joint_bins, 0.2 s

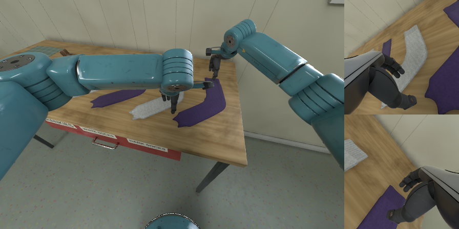R joints 96 22 -67 58 -129 71 -144, 755 -199 878, 0 0 -100, 100 -5 0, 60, tips 15 12 124, 21 89 126, 4 85 125. L joints 106 11 -88 102 55 -103 105, 544 9 876, -1 0 -100, -95 -32 1, 57, tips 15 -11 124, 21 -83 125, 4 -83 125. Torso joints 164. Base. Head 0 50. Camera 211 0 1210, 64 0 -77, 0 -100 0

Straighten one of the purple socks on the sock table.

130 118 128 100 131 116 114 142 128 121 129 128 127 128 128 127 129 130 107 121 115 132 128 140 140 128 127 128 128 129 128 128 129 128 128 128 128 128 128 128
